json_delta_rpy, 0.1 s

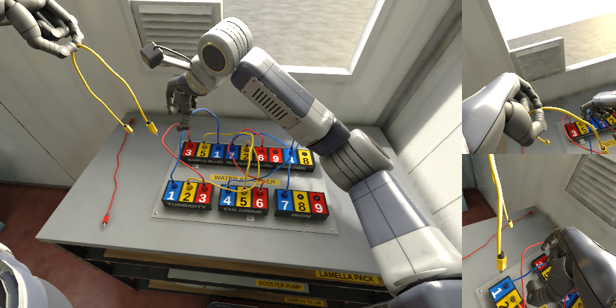R 499 183 1074, -19 29 -94, 84 54 0, 39, tips 15 10 115, 15 84 116, 6 43 74, -10 40 66, -21 39 60. L 491 330 1235, 25 -44 -86, -97 -6 -25, 0, tips 17 -38 106, 19 -52 108, 6 -45 63, -10 -43 56, -22 -42 51. Base. Camera 113 10 1387, 68 6 -73, 9 -100 0

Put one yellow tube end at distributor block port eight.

{"right": {"position": {"x": -0.1, "y": 1.5, "z": 0.0}}, "left": {"position": {"x": -0.7, "y": -0.8, "z": 1.3}, "rotation": {"roll": -0.2, "pitch": 0.0, "yaw": -0.2}}}
